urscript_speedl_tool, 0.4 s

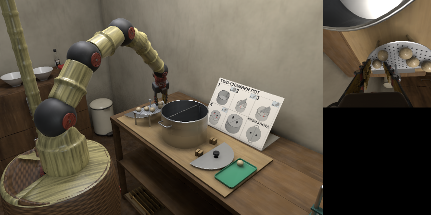R -30 721 1474, -4 90 44, -89 17 -42, 41. Base. Camera 860, -1 46 89, 100 3 0

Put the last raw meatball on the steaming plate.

speedl(in_tool([0.022, -0.046, -0.201, 0.01, 0.01, 0.02]), a=5)
rq_move(175)
set_base([0.000, 0.000, 0.000])
